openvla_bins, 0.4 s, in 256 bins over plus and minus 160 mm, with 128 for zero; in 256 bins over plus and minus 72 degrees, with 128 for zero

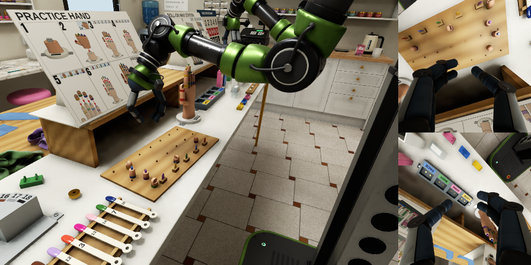R 141 -382 1090, -4 88 47, 40 44 -80, 45, tips 0 -31 146, 12 31 147, -12 31 147. L -150 -44 693, -1 89 45, -82 25 -52, 25, tips 0 21 145, 12 -21 147, -12 -20 146. Base. Camera 433, 4 -89 -46

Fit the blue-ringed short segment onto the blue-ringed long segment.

128 128 128 128 128 128 91 128 128 128 128 128 128 128 128 128 107 183 89 129 111 121 51 128 128 128 128 128 128 128 128 128 128 128 128
